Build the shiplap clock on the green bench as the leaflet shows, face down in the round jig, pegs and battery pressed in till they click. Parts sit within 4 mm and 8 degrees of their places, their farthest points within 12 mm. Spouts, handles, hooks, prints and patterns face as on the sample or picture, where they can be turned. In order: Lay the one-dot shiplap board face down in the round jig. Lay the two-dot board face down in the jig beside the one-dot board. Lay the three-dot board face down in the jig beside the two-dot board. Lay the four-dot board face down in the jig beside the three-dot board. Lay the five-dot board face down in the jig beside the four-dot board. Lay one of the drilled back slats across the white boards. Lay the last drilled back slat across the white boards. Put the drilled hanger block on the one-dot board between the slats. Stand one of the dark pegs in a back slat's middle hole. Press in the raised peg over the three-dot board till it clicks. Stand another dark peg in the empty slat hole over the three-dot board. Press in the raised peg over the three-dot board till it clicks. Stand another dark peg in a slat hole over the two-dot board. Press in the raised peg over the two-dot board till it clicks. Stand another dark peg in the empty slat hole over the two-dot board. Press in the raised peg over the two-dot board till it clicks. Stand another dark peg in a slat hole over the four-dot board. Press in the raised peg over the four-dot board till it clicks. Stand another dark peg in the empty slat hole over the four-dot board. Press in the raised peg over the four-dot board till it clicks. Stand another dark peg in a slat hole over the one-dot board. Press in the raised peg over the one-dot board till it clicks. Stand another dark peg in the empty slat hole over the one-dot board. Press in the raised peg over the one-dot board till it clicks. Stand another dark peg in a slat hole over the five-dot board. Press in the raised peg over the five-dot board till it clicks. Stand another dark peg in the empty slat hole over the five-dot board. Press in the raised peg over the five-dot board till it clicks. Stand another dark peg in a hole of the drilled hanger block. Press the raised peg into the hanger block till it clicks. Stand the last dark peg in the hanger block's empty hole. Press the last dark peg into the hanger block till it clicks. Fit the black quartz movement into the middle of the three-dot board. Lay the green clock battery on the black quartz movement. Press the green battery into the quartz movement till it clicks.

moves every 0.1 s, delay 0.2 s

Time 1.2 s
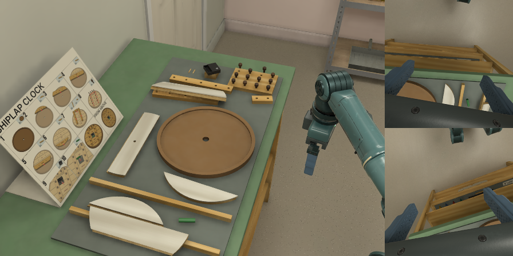C543 R641689506500600500453500412110e707665524 L574702444500600500453500412110e595662374

hold
R500498500 L500498500
R500494500e500494500 L500494500e500494500
R500488500e500487500 L500487500e500487500
R500481500e500481500 L500481500e500481500
R500477500e499479499 L500477500e500479501
R500474500e499478499 L500474500e501478501
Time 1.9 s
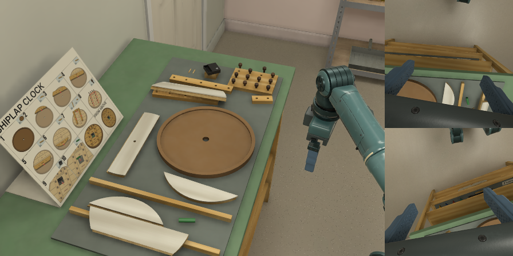C543 R641685506500600500453500412110e707662524 L573698444500600500453500412110e595659374

R500476500e499478499 L500476500e501478501
R500479500e500479500 L500479500e500479500
R500480500e500479500 L500480500e500479500
R500479500e500479500 L500479500e500479500
R500479500e500479500 L500479500e500479500
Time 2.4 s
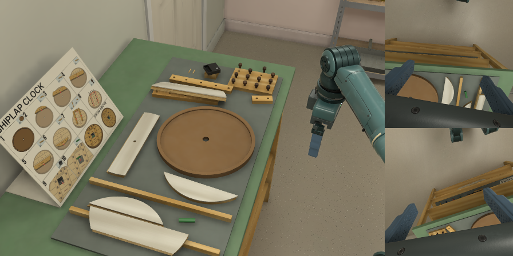C543 R641672506500600500453500412110e707651524 L573685444500600500453500412110e595648375

R500480500e500480501 L500480500e499480500
R500481500e500480501 L500481500e499480500
R500481500e500480500 L500481500e500480500
R500479500e500479499 L500479500e500479500
R500479500e500479500 L500479500e500479500
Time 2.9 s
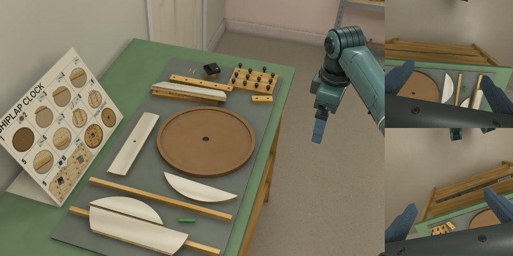C543 R641661506500600500453500412110e707637524 L574673444500600500453500412110e595635374

R500479500e500479500 L500479500e500479500
R500480500e500480500 L500480500e500479500
R500482500e501480501 L500482500e499480499
R500487500e502482502 L500487500e498481498
R500493500e501489502 L500492500e499488499
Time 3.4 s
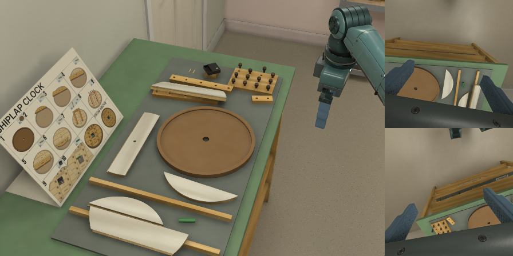C543 R641650506500600500453500412110e707628524 L574663444500600500453500412110e595626374

hold
L500500500
hold
R500499500
hold
B503500501
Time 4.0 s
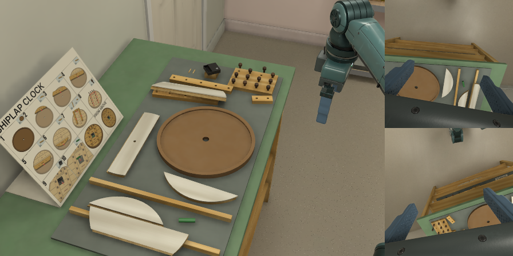C543 R641648506500600500453500412110e707624524 L574660444500600500453500412110e595621374

B510500503
B521501505
B533501508
B544501511
B552502514
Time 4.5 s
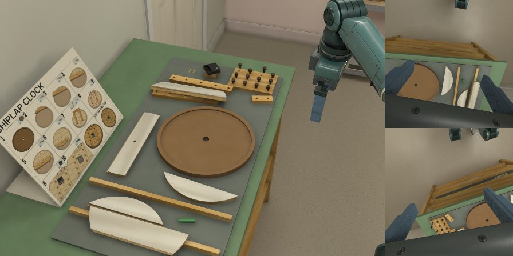C543 R636648508500600500454500411110e703624526 L569660445500600500454500411110e592621375

B559502516
B562503516
B566503517
B567503518
B566502518
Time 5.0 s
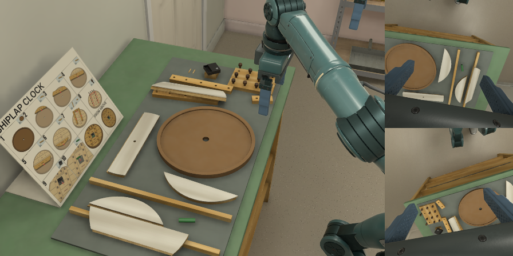C543 R603648518500600500459500409110e672624539 L539660452500600500459500409110e568621382

B563502516
B558502515
B550502513
B542502511
B532501509
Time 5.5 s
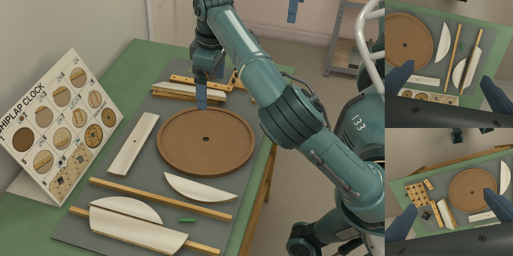C543 R565648528500600500464500407110e632624553 L506660457501600500465500407110e539621390

B521501506
B510500503
hold
hold
hold
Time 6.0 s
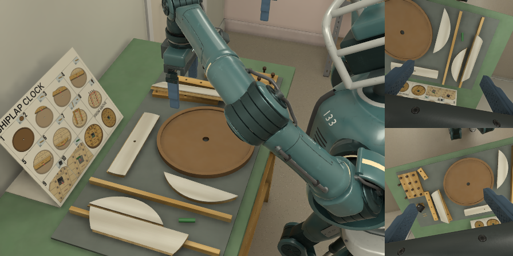C543 R551648530500600500467500406110e614624558 L494660458501600500467500406110e526621392

hold
hold
hold
L502511501500500500468
L502525501
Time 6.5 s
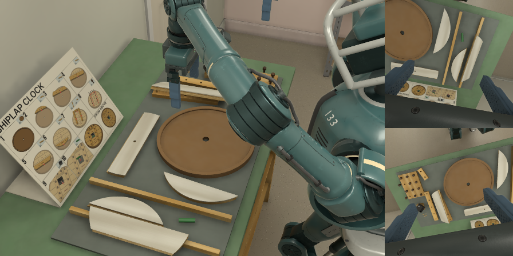C543 R552648530500600500467500406110e615624558 L494660458500600500467500406110e526621392

L503539502
L504547502500501500500e492509493
L505552502500502500500e491510495
L505553503e489511498
L505554503500501500500e488513500
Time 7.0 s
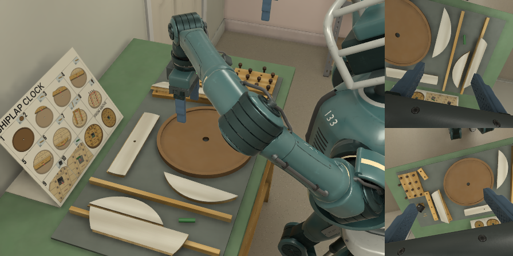C543 R552648530500600500467500406110e614624558 L496678459500600500466500406078e523624390

L505553503500501500500e488514503
L505553503501502500500e488515505
L505553503e488515508
L505553503500501500500
L505553503500501500500
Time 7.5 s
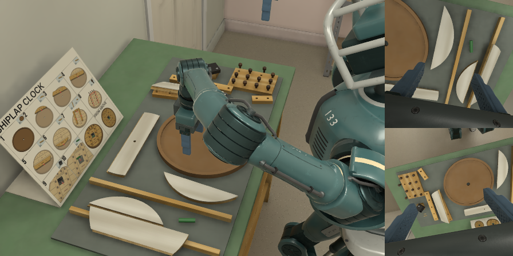C543 R552648530500600500467500406110e614624558 L498707461500600500463500407078e516631391

L505553503500502500500
L505553503e485528511
L505551503501501500500e486530511
L505549503501501500500e487531510
L505541502e488531507
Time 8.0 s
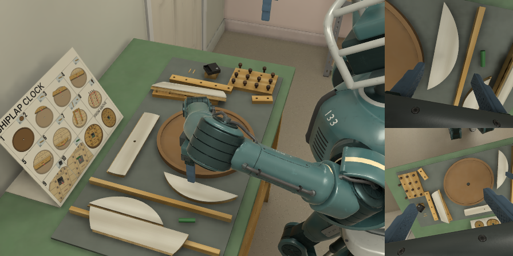C543 R552648530500600500467500406110e614624558 L501736462500600500461500408078e509643397

L503530502e492524505
L501516501
hold
hold
hold
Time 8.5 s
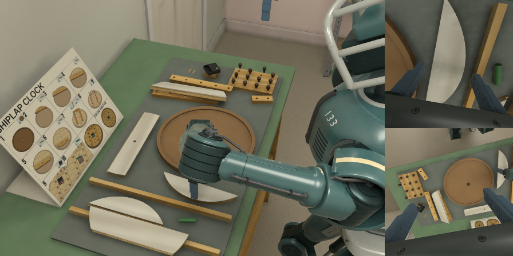C543 R552648530500600500467500406110e614624558 L502752463500600500461500408078e504656401

L500500500
L500501500
L499508501
L498515501e496515502
L498517501e494522498
L499516500
L499514499
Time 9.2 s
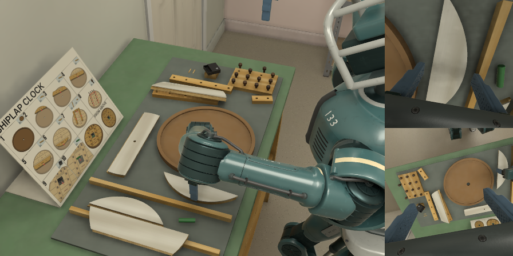C543 R552648530500600500467500406110e614624558 L502755464500600500461500408078e503658402

L500511500
hold
L500502500
hold
L500500500500501500460
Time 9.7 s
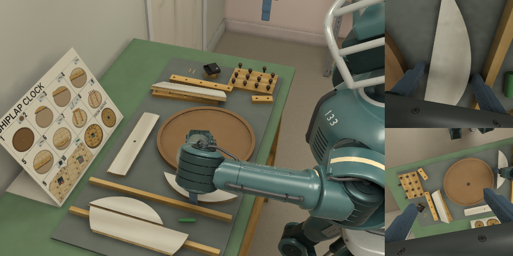C543 R552648530500600500467500406110e614624558 L502762463500600500461500408078e502665402

L500500500500500500460
L500500500500500500460
L500500500500500500460
L500500500500500500490
L500500500500500500490
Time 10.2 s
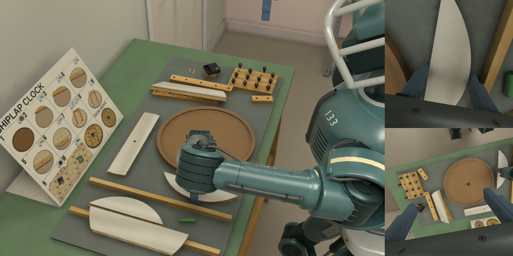C543 R552648530500600500467500406110e614624558 L502762463500600500460500408061e502665402

L500500500500500500490
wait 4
R493508496498502499466e491504503 L500490500
R486517492496504497500e482507505 L500478500
R481522490490508492500 L499465502502501501500
R481523487485512488500 L499458503505503502500
R482522486483515487500 L499462506512507506500
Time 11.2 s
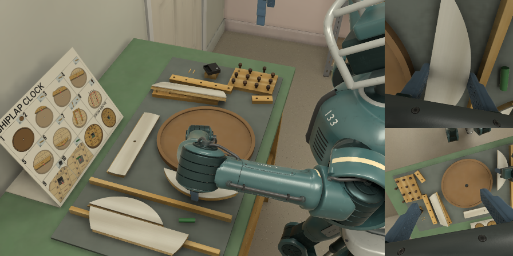C543 R548652528504600495463497407096e611625559 L502756464499600500460500408061e502662401

R483521486482516486500 L498469509518511509500
R482519486481516486500 L498474510522513511500e506489465
R481519487481516486500 L498476510523513511500
R481519487482516486500e481514504 L499477511523513511500
R481519487481516485500e482516504 L499476511524513511500
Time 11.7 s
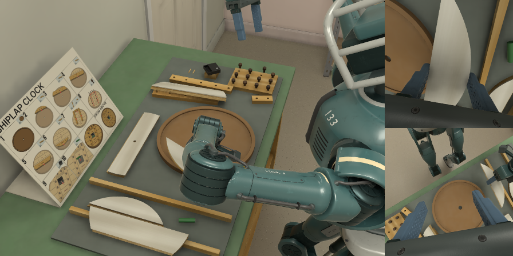C543 R538663521522589460436482425076e598630561 L501738468488595530444518419061e505653386

R481518487481516486500e483519506 L500475511523513511500
R480518487481516486500e484528511 L500475511523513511500
R480517488482516486500e485529511 L500475511523513511500
R479517489482516486500 L500474510524513511500
R478517488481516486500 L501473510524513511500
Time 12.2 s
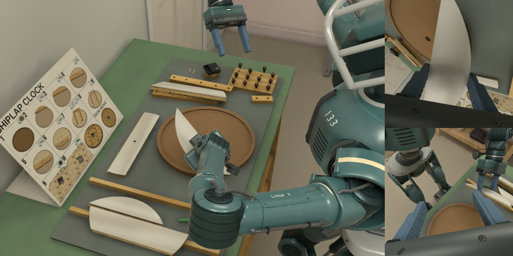C543 R527673514526562426413482455076e588641564 L500725474482570569422533447061e508657368

R478516488481516486500 L502473509524513511500
R478516489482516486500 L502474509523513511500
R478516489482516486500e494522505 L502474509523513511500
R478516488482516486500e494521504 L502473508523513511500
R477517485482515486500e493524503 L502473507522512510500
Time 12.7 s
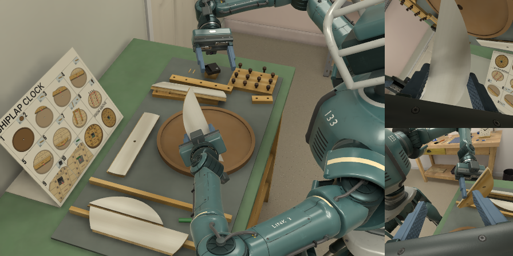C543 R515682508512527404401497486076e583655568 L501711479493531595406530483061e511673355

R476518478485513489500e488523499 L502474506517509508500
R477518471489510492500e484518494 L502476506512506505500e498504506
R485511470494505496500 L501485504506503503500
R494504473
R498500484
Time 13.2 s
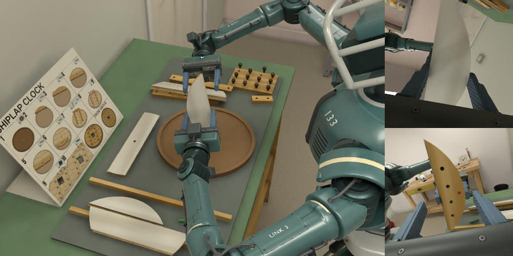C543 R503691495492499400402517507076e576667567 L502698483507501600402517507061e511682356

R500500494 L500500500
hold
hold
R500499493
R500498486501501499500
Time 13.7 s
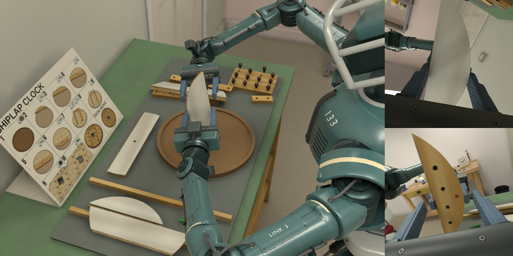C543 R502691491492499400402517507076e574667567 L502697483507500600402517507061e511682356

R500498484
R500499485
R499500487
R499500490e495497496
R500500494
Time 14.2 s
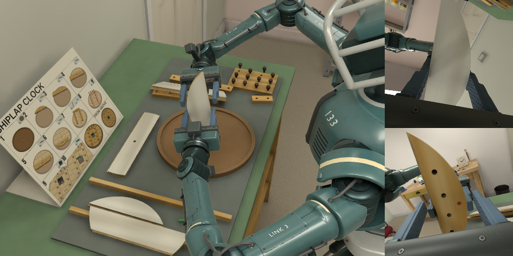C543 R502691484491500400402518508076e573667566 L502697483507501600402517507061e511682356

R500500498
hold
R500500501500500500460
R500500500500500500460
R500500500500500500460
R500500500500500500460
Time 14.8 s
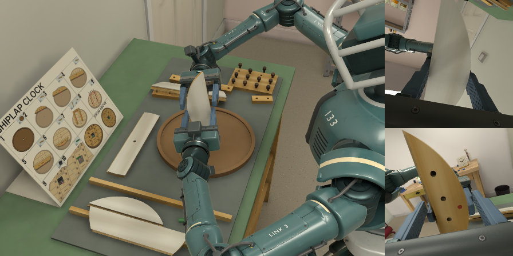C543 R502691482491500400402518508075e572666565 L502697483507501600402517507061e511682356

R500500500500500500460
R500500500500500500490
R500500500500500500490
R500500500500500500490
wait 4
L500500500500500500518
hold
hold
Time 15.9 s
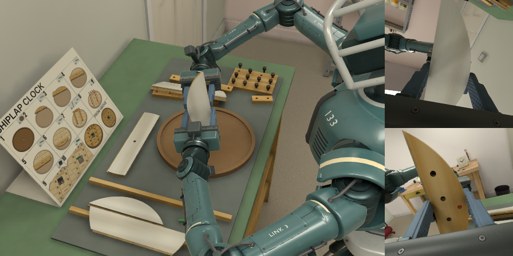C543 R502691482491500400402518509054e572666565 L502697483507501600402517507061e511682356

hold
hold
hold
R500496503 L500500495
R500489509 L499500487
R497493517503500500500 L497500476
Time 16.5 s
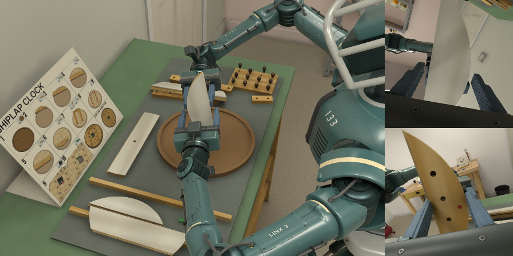C543 R502691482491500400402518508054e572666565 L502697482507500600402517507079e511682356

R491508525509500499500 L494500467
R487523527515501498500e498497498 L489500463e518482476
R487529523520501497500e494489493 L483500464e517483480
R488531520524501497500e492485490 L482500468e513488483
R488531518526501497500e491487490 L485501475
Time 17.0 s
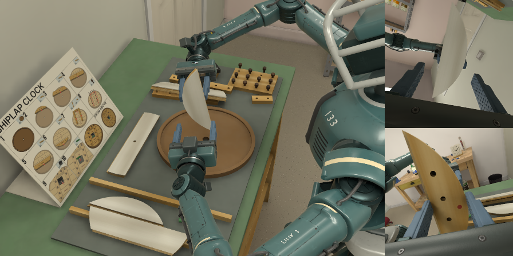C543 R498694493491516402402518512054e573663565 L498697467507500600402517507079e517677346

R488531519526501497500e491493491 L489500485
R489531520525501497500e491495491
R489530519525501497500e490497490
R489530520525501497500e488498489
R489530520526501497500e486497486 L500500500
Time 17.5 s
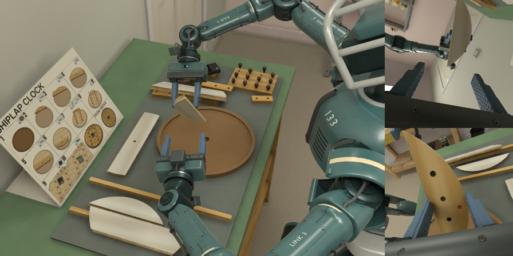C543 R492711503492559419404516522054e568658560 L493697458507500600402517507079e522673341

R489530521526501497500e485497484
R489529521525501497500e486500484
R490528521525501497500e484504484
R490528521525501497500e483506482
R490528521525501497500e482509481
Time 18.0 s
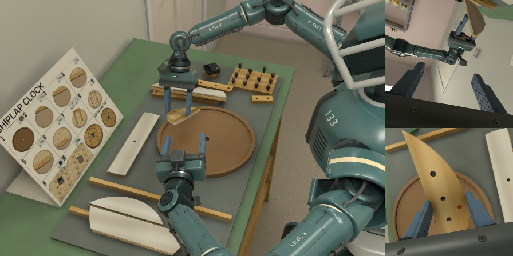C543 R486729515496591459405509530054e559658551 L493697458507500600402517507079e522673341

R490529522524501497500e482514481
R489532521522501498500e483521482
R491534517516500498500e486522483
R495531510507500499500e491520490
R498522505502500500500e495515496
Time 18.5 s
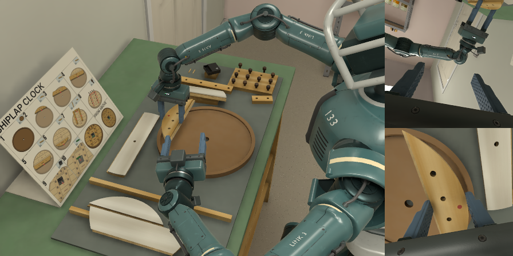C543 R481744525500600496406502534054e551665543 L493697458507500600402517507079e522673341

R500510501e499509501
hold
hold
hold
R500505500
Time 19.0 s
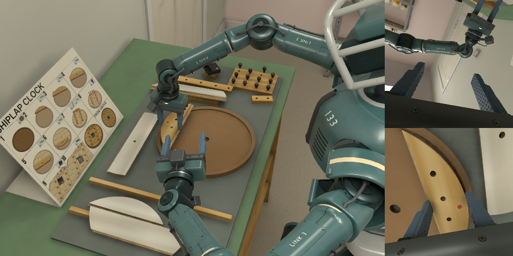C543 R480751527501600500406501534054e549671540 L493697458507500600402517507079e522673341

R500511500
R500512499
R500509500
R500507500
R500506500
hold
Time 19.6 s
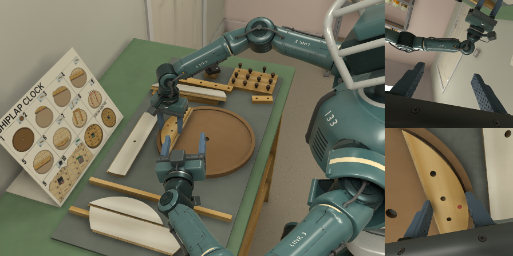C543 R480756527501600499406501534054e548674540 L493697458507500600402517507079e522673341

R499501500
hold
hold
R499500500
hold
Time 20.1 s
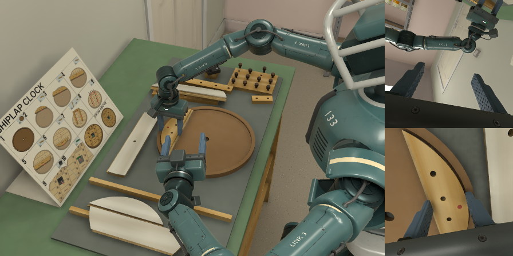C543 R479757527501600499406501534054e548675539 L493697458507500600402517507079e522673341

R500500500
hold
R500500501500500501510
R500500500500500500508
R500500500500500500500
hold
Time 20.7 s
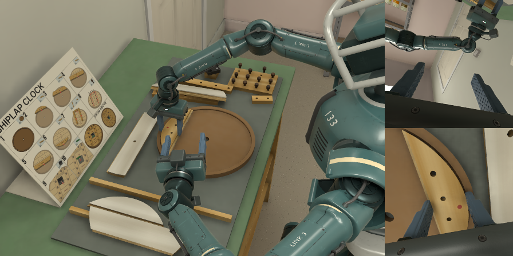C543 R479757527500600499406500534054e548675539 L493697458507500600402517507079e522673341

hold
hold
R500490500 L484503500499494491496
R502479501 L466506500497487481500
R509469505 L448512497496480471500
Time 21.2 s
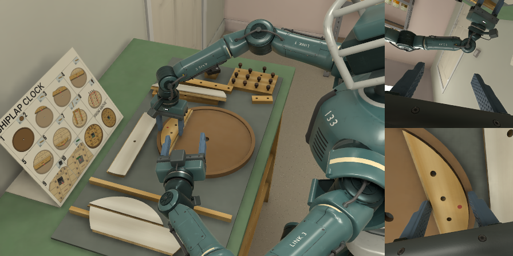C543 R479757527500600500406500534062e548675539 L492697458506500600402518506079e522673341

R519466509 L436517494496474463500
R529469514 L434522489497472459500
R537475518 L435525483499470458500
R541480520e536483535 L441527479501470459500
R542483520 L448530475503470459500
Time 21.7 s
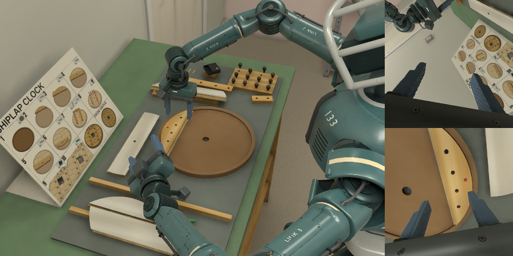C543 R491740533500600500406500534062e559660552 L459707453464516592444575465075e518673345

R543484520 L455531473504469459500
R543485521 L462532471505469459500
R542485520e543500526 L469532470506469460500
R539486519e542504523 L476532470507468461500
R532489516 L484533470508467461500
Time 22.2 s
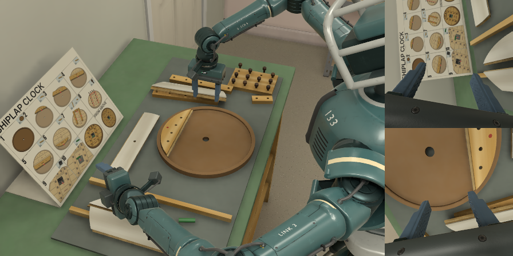C543 R511732542500600500406500534062e577655565 L438722441443544570523590463075e516673349

R524491512 L490531472508467462500
R513496506 L497528475508467463500
R504499502 L504526479508467463500e494498510
L509522482508467464500e494497510
L514519485508468464500e494499510
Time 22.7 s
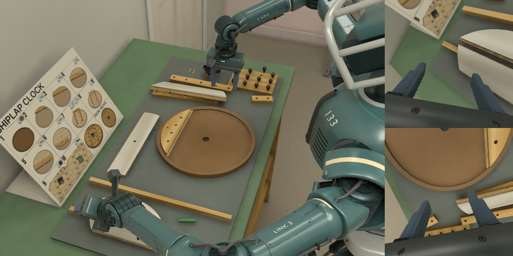C543 R524727548500600500406500534062e593656573 L433738426451574545586551510075e513675353

L519515490507469465500e495498510
L522510494507469465500
L524504499506470465500
R500499500 L526500502505470464500
L527495505504472464500
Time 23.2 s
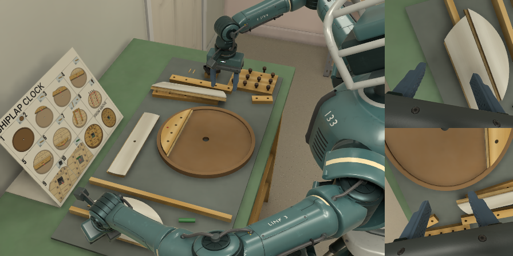C543 R524728548500600500406500534062e593657573 L442746420483591537575488565075e510675358

L526492508504475466500
L517500509503485480500
L507510508501495493500
L503514507
L501511505
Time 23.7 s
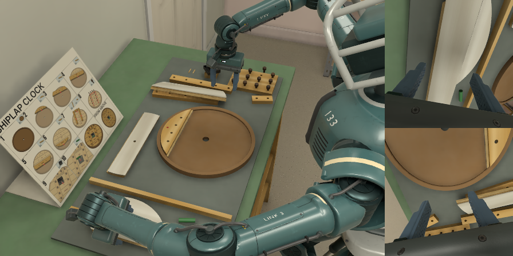C543 R524727548500600500406500534062e593656573 L454745424515589543529454584075e507676363

L501505502500500500500
hold
L500500500
hold
L500502500
L501507503
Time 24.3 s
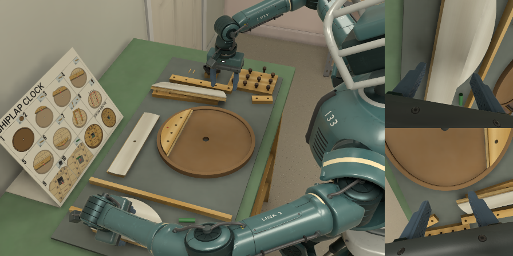C543 R524727548500600500406500534062e593656573 L454749426515589543529454584075e507678364

L502512505499500501500
L502513506
L502512506
L502511505
L501509504
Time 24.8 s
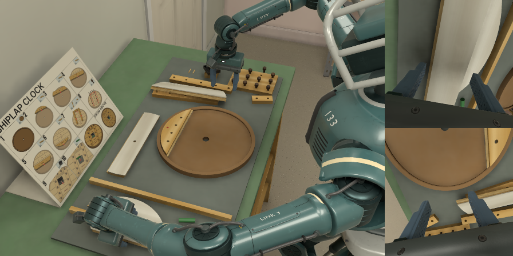C543 R524727548500600500406500534062e593656573 L455754428515590542529455585075e506680366

hold
hold
L500500500
L500500500500500500460
L500500500500500500460
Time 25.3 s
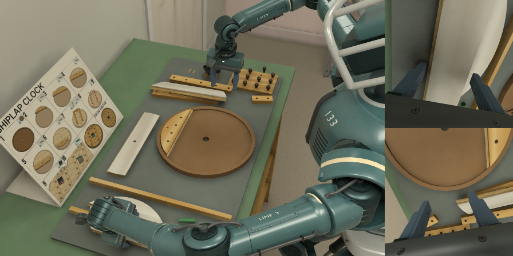C543 R524727548500600500406500534062e593656573 L455757429515590542529455585075e506681367

L500500500500500500460
L500500500500500500460
L500500500500500500490
L500500500500500500490
L500500500500500500490
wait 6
L499491498
R500499499499500500516 L499480495
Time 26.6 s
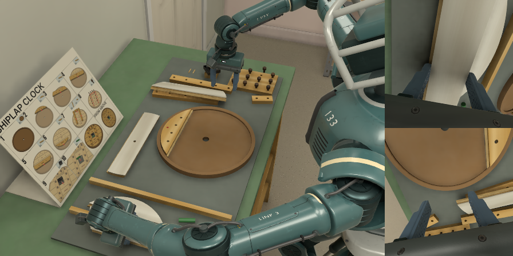C543 R524727548500600500406500534062e593656573 L455757429515590542529455585058e506681367

R498496490496501501500 L500467495
R496492481492502501500 L503459497502501501500e505480488
R495490475484504501500 L510457508508504503500e508483483
R495490473478506502500 L517461519514507505500e511490479
R495490472474507502500 L522467527518509508500
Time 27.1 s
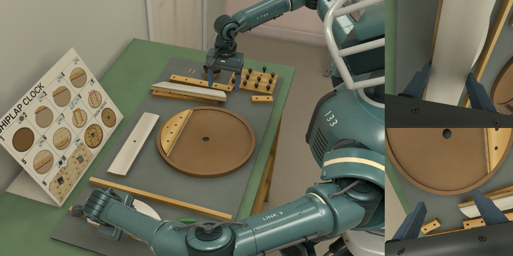C543 R523726544499600494406502535078e593657573 L456744428514589543530455584058e507675363

R494489472473507502500 L524471530521509509500
R493488473473507502500 L525475531522510509500
R494487472473507502500 L525477532522510509500
R494487473473507502500 L525478532522510509500
R494486474473506502500 L526478532522510509500
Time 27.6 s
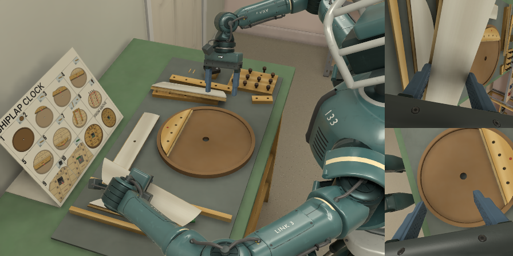C543 R520720530493587451411517542078e596663576 L467727441511573568549437560058e513675352

R493486475474507502500 L526478531522510509500
R493486474473507502500 L527478531522510509500
R494486475473507503500 L527477530522510510500e500517502
R493485476473507503500e504518502 L527477530522510510500
R493485476473507502500e501518500 L527477530522510510500e498512504
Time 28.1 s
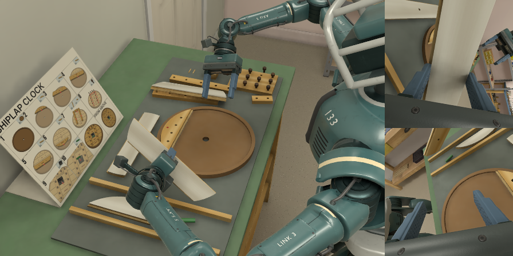C543 R516712516482553417415534540078e599673578 L481716458516543589569431522058e515683349

R492486475474507502500 L527477529521510509500e495526515
R491487471476506502500 L527477529520510509500e495530518
R490487467481505501500 L527479528518509508500e495527520
R490492467489503501500 L524481524513506505500
R491497472 L518486519507503502500
